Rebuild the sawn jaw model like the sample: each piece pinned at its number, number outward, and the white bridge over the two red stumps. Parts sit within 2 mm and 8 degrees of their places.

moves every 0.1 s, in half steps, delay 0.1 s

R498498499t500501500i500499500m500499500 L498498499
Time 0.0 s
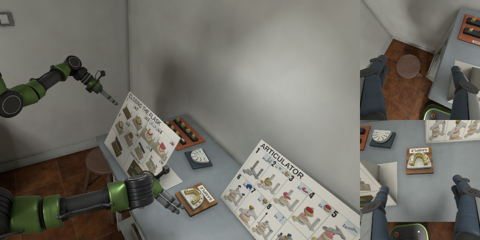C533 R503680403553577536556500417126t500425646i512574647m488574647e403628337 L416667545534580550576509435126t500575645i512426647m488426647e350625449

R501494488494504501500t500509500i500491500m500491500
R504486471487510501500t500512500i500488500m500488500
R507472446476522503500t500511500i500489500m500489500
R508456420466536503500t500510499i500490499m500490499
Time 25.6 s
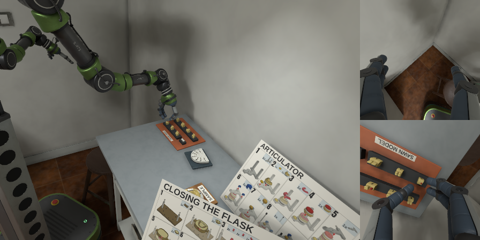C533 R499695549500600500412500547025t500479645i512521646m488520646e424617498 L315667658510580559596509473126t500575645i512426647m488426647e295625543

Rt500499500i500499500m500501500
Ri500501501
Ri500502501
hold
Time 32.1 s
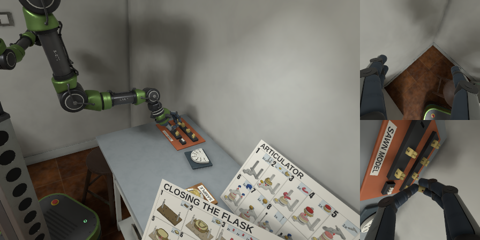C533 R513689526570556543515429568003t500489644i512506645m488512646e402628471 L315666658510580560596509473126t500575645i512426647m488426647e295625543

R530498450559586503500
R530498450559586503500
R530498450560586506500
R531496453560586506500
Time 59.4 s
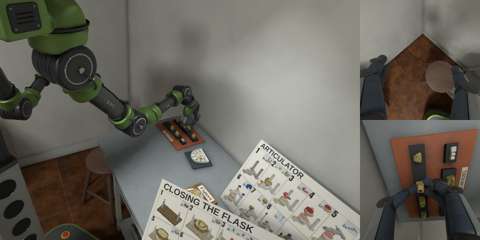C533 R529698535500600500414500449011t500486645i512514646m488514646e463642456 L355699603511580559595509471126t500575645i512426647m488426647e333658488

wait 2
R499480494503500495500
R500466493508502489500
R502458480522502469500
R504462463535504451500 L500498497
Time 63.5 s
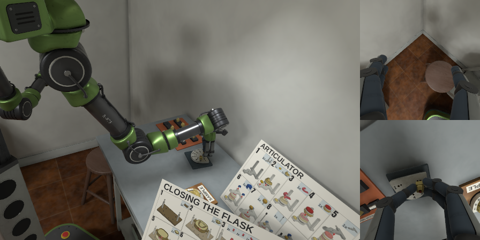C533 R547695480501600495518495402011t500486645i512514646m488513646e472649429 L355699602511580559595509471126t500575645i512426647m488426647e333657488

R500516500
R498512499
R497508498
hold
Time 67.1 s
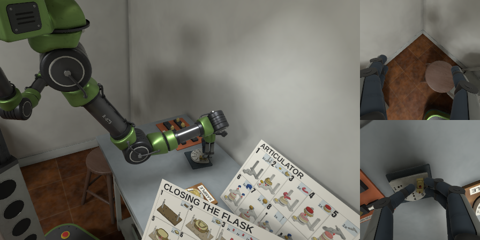C533 R546694480502600499519499402019t500481645i512517646m488517646e471649428 L355699602511580559595509471126t500575645i512426647m488426647e333657488

R477466535551506470500
R467470553569512465500
R460474567580520466500
R456478579584528471500
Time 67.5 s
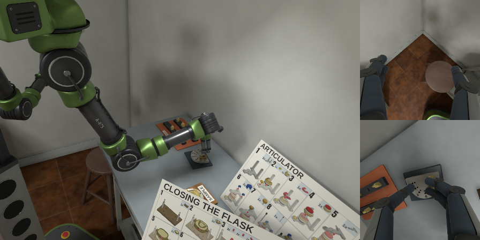C533 R543690488518594527516525404020t500480646i512518647m488518647e458656421 L355699602511580559595509471126t500575645i512426647m488426647e333658488

R455482588585534477500
R453486597582542485500
R450490604578548494500
R449494606568554504500
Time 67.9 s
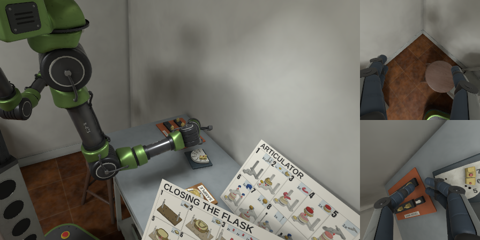C533 R537687504536572559504562421020t500480646i512518647m488518647e442660416 L355699602511580559595509471126t500575645i512426647m488426647e333657488

R450498604556554511500
R452502598542554517500
R457502592530550524500
R459504586519544528500
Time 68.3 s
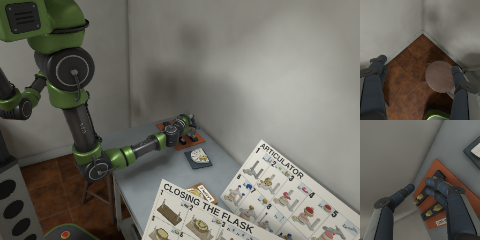C533 R530686520549558564481580443020t500480646i512518647m488518647e436660416 L355699602511580559595509471126t500575645i512426647m488426647e333657488

R461504583510540531500
R462504581503538534500
R463502579496536537500
R466504579490534542500
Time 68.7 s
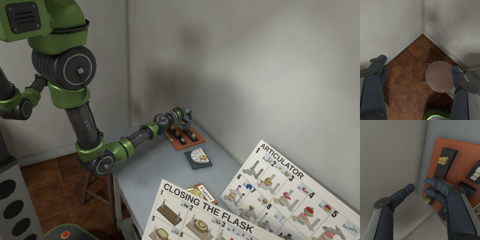C533 R525686533552564556456577453020t500480646i512518647m488518647e439659423 L355699602511580559595509471126t500575645i512426647m488426647e333657488

R465508581482532549500
R464510585473530555500
R462512591462528564500
R463514589451524568500
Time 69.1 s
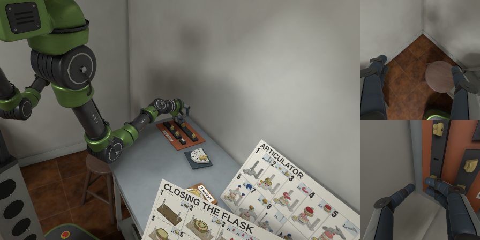C533 R520688546540582541431556455020t500480646i512518647m488518647e445655439 L355699602511580559595509471126t500575645i512426647m488426647e333657488

R467514584440518570500
R472518571439512565500
R480520552445504554500
R485520531459500540500
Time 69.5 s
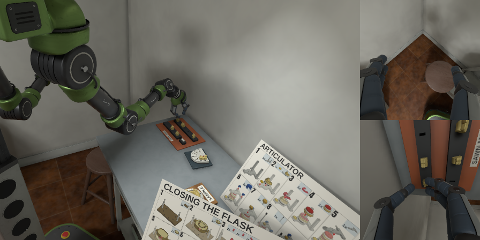C533 R516692558511599511414515451020t500480646i512518647m488518647e457638465 L355699603511580559595509471126t500575645i512426647m488426647e333658488

R492520511475500524500
R494516501
R498510496
hold
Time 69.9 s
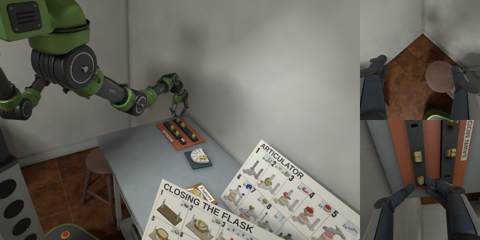C533 R514695560500600500413500450020t500480646i512518647m488518647e461629473 L355699602511580559595509471126t500575645i512426647m488426647e333658488

hold
hold
hold
hold
hold
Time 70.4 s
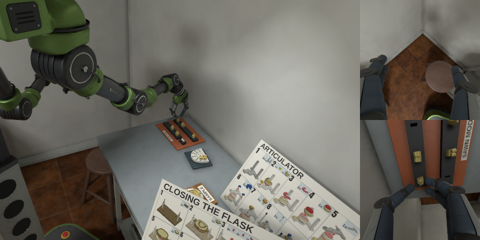C533 R514696560500600500413500450020t500480646i512518647m488518647e461628473 L355699602511580559595509471126t500575645i512426647m488426647e333658488

R500508497500498500500t500497500i500503500m500503500
R500518497
R500528497t500498500
R501530498
R501526498
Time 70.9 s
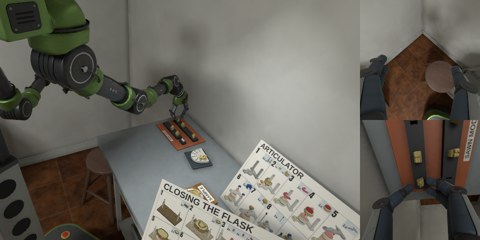C533 R514699560500600500414500450026t500478646i512521647m488520647e462627474 L355699602511580559595509471126t500575645i512426647m488426647e333658488

R500520497
R500514497
hold
hold
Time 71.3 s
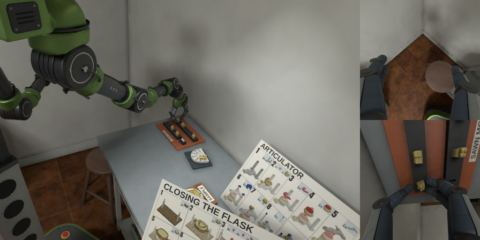C533 R515702560500600500414500450026t500478646i512521647m488521647e462626475 L355699602511580559595509471126t500575645i512426647m488426647e333658488

hold
hold
R499498494t500505500i500495500m500496500
Rt500506500i500494500m500495500
R497498493500498500500t500506500i500494500m500495500
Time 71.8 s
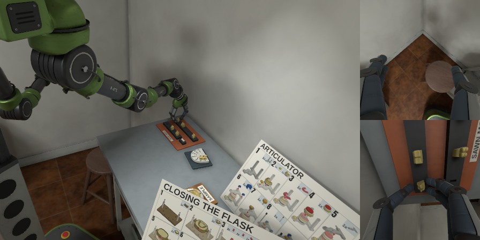C533 R515702560500600500414500450020t500481646i512518647m488518647e462626475 L355699602511580559595509471126t500575645i512426647m488426647e333658488

R499498494t500505500i500494500m500495500
Rt500502499i500498499m500499499
Rt500505498i500496498m500496499
Rt500508497i500494498m500494498
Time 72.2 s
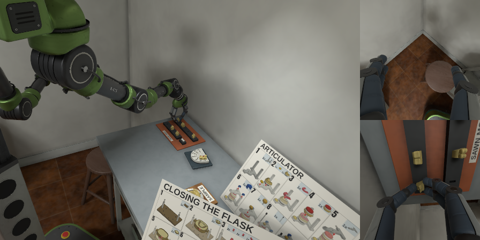C533 R514702560500600500414500449012t500485645i512514646m488515646e462627475 L355699602511580559595509471126t500575645i512426647m488426647e333658488

Rt500509497i500493498m500493498
hold
hold
R500492497
R500488497
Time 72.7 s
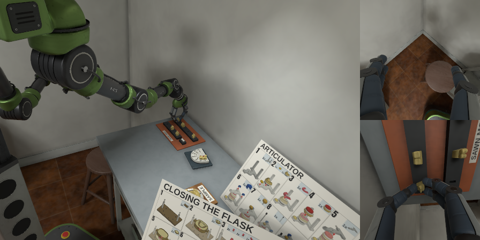C533 R514702560500600500414500449009t500487645i512513646m488514646e462627474 L355699602511580559595509471126t500575645i512426647m488426647e333658488

R500480497
R499478494
R499476494
R500480497
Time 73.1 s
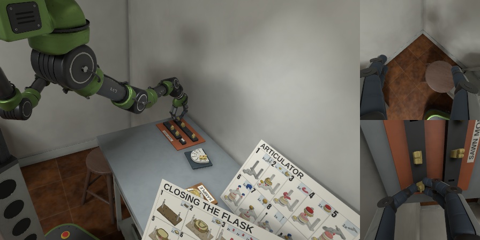C533 R514700559500600500414500449009t500487645i512513646m488514646e461628474 L355699602511580559595509471126t500575645i512426647m488426647e333658488

R500486497
hold
hold
hold
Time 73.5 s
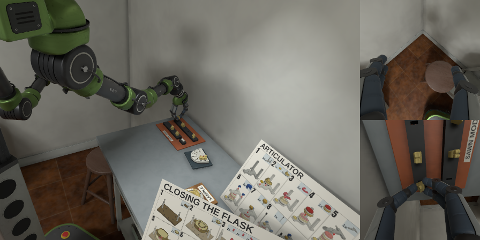C533 R514698559500600500414500449009t500487645i512513646m488514646e461628473 L355699602511580559595509471126t500575645i512426647m488426647e333658488

R499478494504504501500
R501462491509512501500
R505452479527528507500
R509456467545544512500
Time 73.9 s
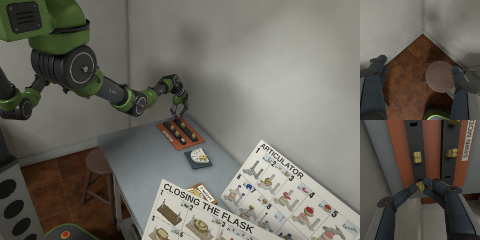C533 R514695559500600503413501452009t500487645i512513646m488514646e461629472 L355699603511580559595509471126t500575645i512426647m488426647e333658488

R511464457560558518500
R513472450566566525500
R513476448568570531500
R514482446567572538500
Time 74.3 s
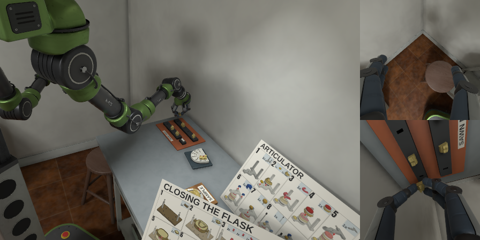C533 R516689553496593537401502485009t500487645i512513646m488514646e457644455 L355699602511580559595509471126t500575645i512426647m488426647e333658488

R514484446564572541500
R514488446562574544500
R514490446559574545500
R514492446558574546500
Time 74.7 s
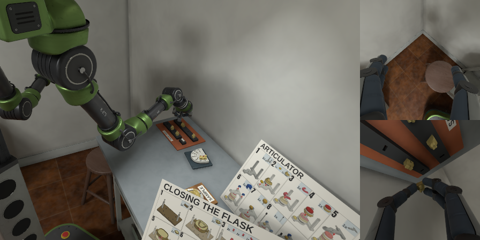C533 R518687547497577564403483516009t500487645i512513646m488514646e454651445 L355699602511580559595509471126t500575645i512426647m488426647e333658488

R512492445557574548500
R512494445556574549500
R512494445554574551500
R514496446553574553500
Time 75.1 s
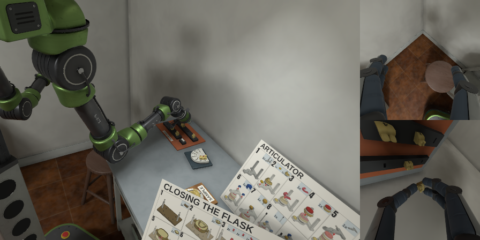C533 R520686538512552584426448543009t500487645i512513646m488514646e447657431 L355699602511580559595509471126t500575645i512426647m488426647e333657488

R513496448553574553500
R511496447552574554500
R512498445552574554500t500506498m500493498
R511496447552574554500
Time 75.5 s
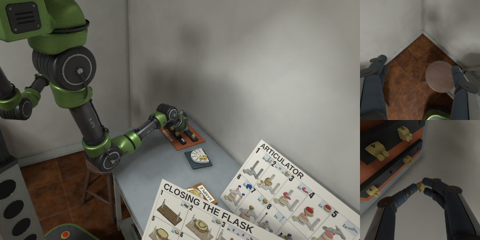C533 R523685531535534588463419546009t500487645i512513646m488513646e442659424 L355699602511580559595509471126t500575645i512426647m488426647e333657488

R513498448551574553500
R513498448549576555500
R513498448547576555500
R513498448547576555500t500506498i500495498m500495498
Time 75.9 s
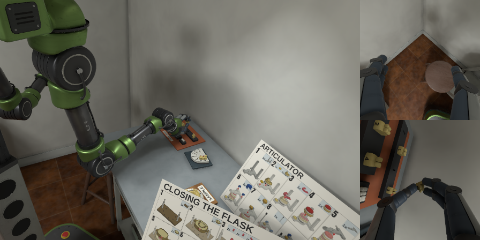C533 R525684523559525576503404529009t500487645i512513646m488513646e438660419 L355699602511580559595509471126t500575645i512426647m488426647e333657488

R513498448547576555500
R513498448547576555500t500505498
R514496449547576555500
R514498449547578555500
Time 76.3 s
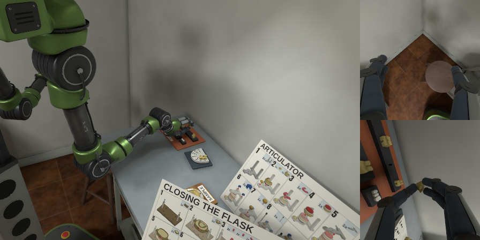C533 R527684515579528555536407496010t500486645i512513646m488513646e436660417 L355699602511580559595509471126t500575645i512426647m488426647e333657488

R513498450544578556500
R515498452544578556500
R515498452544578556500
R518498451544578556500
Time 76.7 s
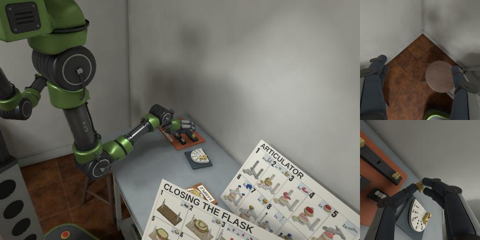C533 R530684507586543529551426457010t500486645i512513646m488513646e436660417 L355699602511580559595509471126t500575645i512426647m488426647e333657488

R516498453544580556500
R516498453541580556500
R516500453541580556500
R516500453541580556500
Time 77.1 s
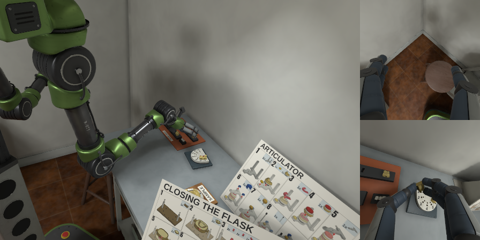C533 R532685499577563506544454423010t500486645i512513646m488513646e440660420 L355699602511580559595509471126t500575645i512426647m488426647e333657488

R519500452539580555500
R519502452538580557500
R519502452538580557500
R518504454537578556500
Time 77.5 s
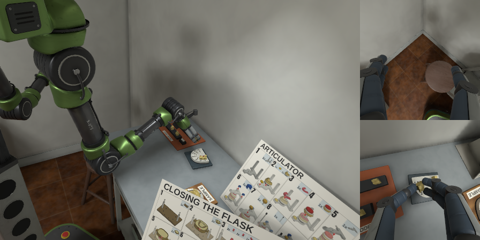C533 R535686492555583493516482403010t500486645i512513646m488513646e445659423 L355699602511580559595509471126t500575645i512426647m488426647e333657488

R516504460531570549500
R514504466527560541500t500506498i500496499m500494498
R510502475518544530500
R506502482512530521500
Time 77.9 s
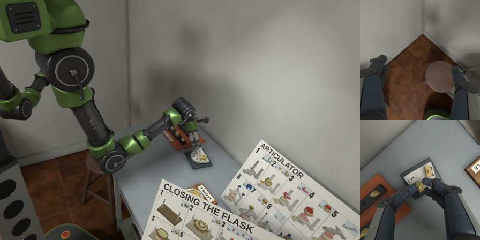C533 R537687486532595492484497401010t500486645i512513646m488513646e449658424 L355699602511580559595509471126t500575645i512426647m488426647e333657488

hold
hold
hold
hold
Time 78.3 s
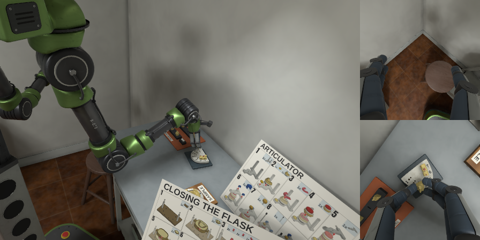C533 R537687485526596493477499403010t500486645i512513647m488513646e450657424 L355699602511580559595509471126t500575645i512426647m488426647e333657488

hold
R502500494504508505500
R506502487508518513500
R511508478514534525500
R513514472518546533500
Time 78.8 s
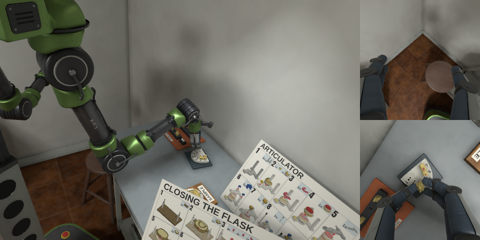C533 R537687484521598494470501404010t500486645i512513647m488513646e452657424 L355699602511580559595509471126t500575645i512426647m488426647e333657488

R510524473517546534500
R509530477512538531500
R505530486508524520500
R503524492
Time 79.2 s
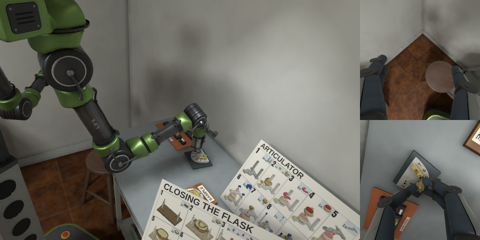C533 R538692481504600500451501413010t500486645i512513647m488513646e455656424 L355699602511580559595509471126t500575645i512426647m488426647e333657488

R498516496
R498508496
hold
R500500497
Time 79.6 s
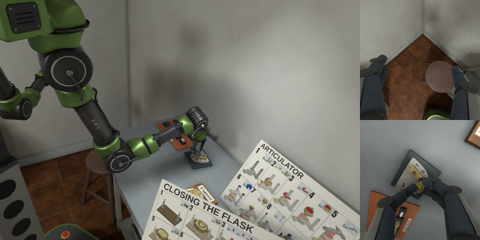C533 R538694480502600500449501414010t500486645i512513647m488513646e455656423 L355699602511580559595509471126t500575645i512426647m488426647e333657488

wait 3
R498506499497500500500
R498512499494498501500
R498516499
R498516499496498499500
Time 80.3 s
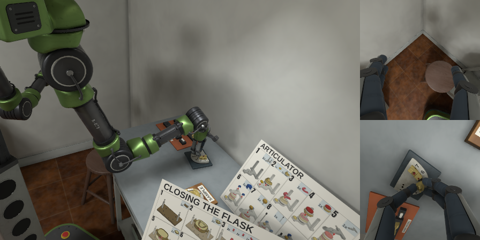C533 R538695480501600499449500414010t500486645i512513647m488513646e455656424 L355699602511580559595509471126t500575645i512426647m488426647e333657488

R500512497
R500508497
R500506497
hold
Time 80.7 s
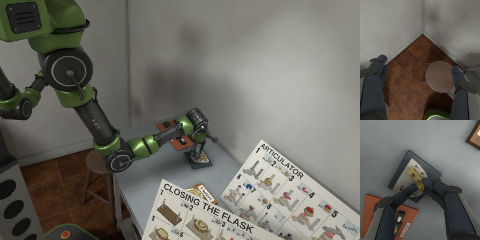C533 R539697480502600497449498414010t500486645i512513647m488513646e455656424 L355699602511580559595509471126t500575645i512426647m488426647e333657488

R500504497
hold
R498504499
R498504499
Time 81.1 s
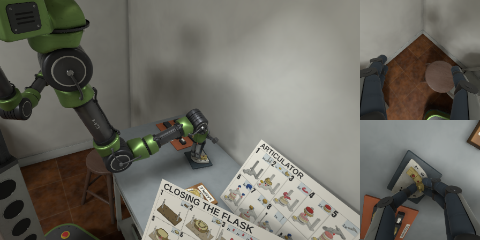C533 R539698480502600497449498414010t500486645i512513647m488513646e455656424 L355699602511580559595509471126t500575645i512426647m488426647e333657488

hold
hold
Rt500505499m500495498
Ri500496499
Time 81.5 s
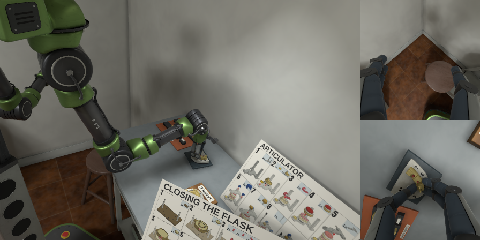C533 R539698480502600497449498414010t500486645i512513647m488513646e455656424 L355699602511580559595509471126t500575645i512426647m488426647e333657488

hold
Rt500505498i500497499m500496498
Rt500504498i500498499m500497498
R500502497m500497499
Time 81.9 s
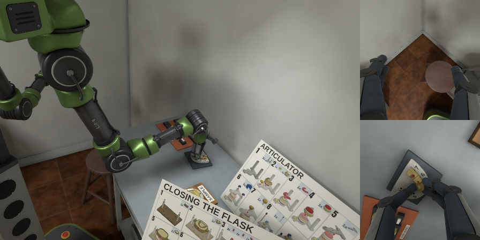C533 R539699480502600497449498414010t500486646i512513647m488513646e455656424 L355699602511580559595509471126t500575645i512426647m488426647e333657488

R500504497
R500506497t500506498i500496498m500495498
R498508499t500507498i500495498m500494498
hold
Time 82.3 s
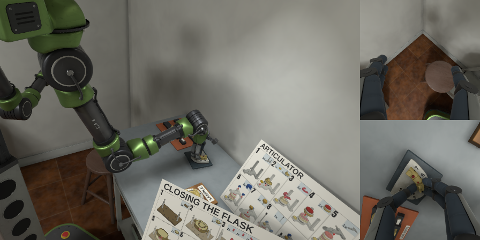C533 R539699480502600497450498414010t500486645i512513647m488513646e455656424 L355699602511580559595509471126t500575645i512426647m488426647e333657488

R498506499
hold
hold
hold
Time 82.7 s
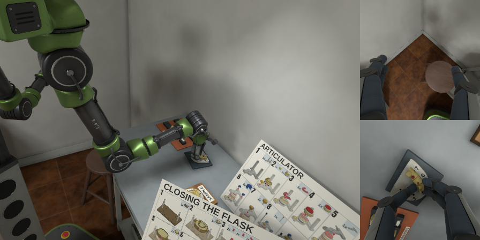C533 R539700480502600497449498414009t500486645i512513646m488513646e455656424 L355699602511580559595509471126t500575645i512426647m488426647e333657488

Rt500506498i500496499m500495498
hold
Rt500505498
Rt500504499i500497499m500496499
